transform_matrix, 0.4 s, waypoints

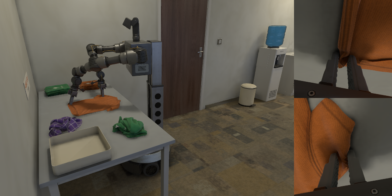R 391 -101 794, 0 5 -100, 25 -97 -5, 17. L 677 28 796, 36 15 -92, -27 96 5, 17. Base. Camera 390 1783 1454, -22 -91 -36, -97 24 -2
right matrix: 0.967 0.254 -0.004 0.391 0.254 -0.966 0.052 -0.101 0.009 -0.052 -0.999 0.794; gripper: 0.017
left matrix: -0.893 -0.272 0.358 0.677 -0.233 0.961 0.148 0.028 -0.384 0.049 -0.922 0.796; gripper: 0.017
base: 0.000 0.000 0.000

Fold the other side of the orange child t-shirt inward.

right matrix: 0.970 0.242 -0.015 0.390 0.242 -0.969 0.051 -0.097 -0.002 -0.053 -0.999 0.791; gripper: 0.010
left matrix: -0.896 -0.270 0.353 0.676 -0.232 0.962 0.145 0.032 -0.379 0.048 -0.924 0.792; gripper: 0.011
